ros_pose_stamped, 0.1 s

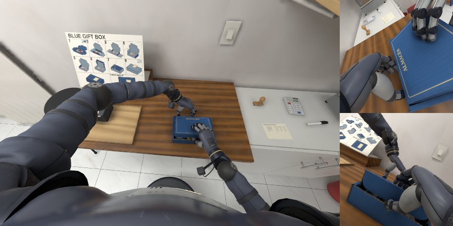R 395 -80 943, 52 45 -73, 74 19 64, 43, tips 15 19 124, 21 77 125, 4 77 125, -12 77 122, -27 79 110. L 524 -38 902, -17 -2 -99, -13 99 0, 52, tips 15 -13 124, 21 -81 125, 4 -80 126, -12 -81 122, -28 -83 109. Base. Head 7 57. Camera 119 9 1545, 54 6 -84, 11 -99 0
right_pose: {position: {x: 0.3952, y: -0.0803, z: 0.9432}, orientation: {x: 0.529, y: 0.765, z: 0.355, w: 0.092}}
right_gripper: {position: 0.0426}
right_thumb: {thumb_x: 0.0146, thumb_y: 0.0193, thumb_z: 0.1240}
right_index: {index_x: 0.0210, index_y: 0.0767, index_z: 0.1251}
right_middle: {middle_x: 0.0041, middle_y: 0.0770, middle_z: 0.1247}
right_ring: {ring_x: -0.0124, ring_y: 0.0772, ring_z: 0.1219}
right_little: {little_x: -0.0273, little_y: 0.0787, little_z: 0.1097}
left_pose: {position: {x: 0.5241, y: -0.0380, z: 0.9017}, orientation: {x: 0.064, y: -0.994, z: 0.006, w: 0.084}}
left_gripper: {position: 0.0520}
left_thumb: {thumb_x: 0.0152, thumb_y: -0.0133, thumb_z: 0.1243}
left_index: {index_x: 0.0215, index_y: -0.0805, index_z: 0.1251}
left_middle: {middle_x: 0.0040, middle_y: -0.0800, middle_z: 0.1257}
left_ring: {ring_x: -0.0121, ring_y: -0.0807, ring_z: 0.1217}
left_little: {little_x: -0.0278, little_y: -0.0827, little_z: 0.1093}
base: {forward: 0.0000, left: 0.0000, turn_left: 0.000}
head: {pan: 0.115, tilt: 0.997}

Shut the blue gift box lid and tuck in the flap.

right_pose: {position: {x: 0.3920, y: -0.0806, z: 0.9429}, orientation: {x: 0.541, y: 0.771, z: 0.330, w: 0.068}}
right_gripper: {position: 0.0457}
right_thumb: {thumb_x: 0.0127, thumb_y: 0.0178, thumb_z: 0.1239}
right_index: {index_x: 0.0210, index_y: 0.0781, index_z: 0.1251}
right_middle: {middle_x: 0.0041, middle_y: 0.0793, middle_z: 0.1256}
right_ring: {ring_x: -0.0124, ring_y: 0.0790, ring_z: 0.1219}
right_little: {little_x: -0.0273, little_y: 0.0799, little_z: 0.1096}
left_pose: {position: {x: 0.5225, y: -0.0387, z: 0.9016}, orientation: {x: 0.062, y: -0.994, z: 0.005, w: 0.086}}
left_gripper: {position: 0.0529}
left_thumb: {thumb_x: 0.0170, thumb_y: -0.0125, thumb_z: 0.1243}
left_index: {index_x: 0.0215, index_y: -0.0804, index_z: 0.1260}
left_middle: {middle_x: 0.0041, middle_y: -0.0800, middle_z: 0.1257}
left_ring: {ring_x: -0.0121, ring_y: -0.0805, ring_z: 0.1217}
left_little: {little_x: -0.0279, little_y: -0.0835, little_z: 0.1091}
head: {pan: 0.113, tilt: 0.995}
